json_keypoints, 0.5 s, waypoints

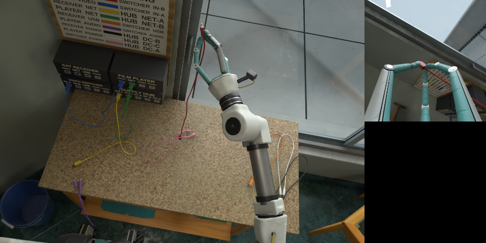R 655 -359 716, 91 41 7, 5 5 -100, 13, tips 0 -22 200, 8 3 200, -7 5 200. Base. Camera 22 -302 1419, 45 -3 -89, 11 -99 8
{"arm": {"points": [545.8, -409.0, 707.8, 653.7, -360.2, 732.9, 655.5, -358.4, 700.0], "thumb": [0.0, -21.9, 199.6], "index": [7.5, 3.1, 199.6], "middle": [-7.4, 4.6, 199.8]}, "base": [0.0, 0.0, 0.000]}

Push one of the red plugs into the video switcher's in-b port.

{"arm": {"points": [536.9, -385.0, 644.6, 644.9, -336.0, 667.7, 646.5, -334.5, 638.7], "index": [-5.0, 1.4, 195.6], "middle": [5.2, 2.6, 195.7]}, "base": [0.8, -0.2, 0.000]}
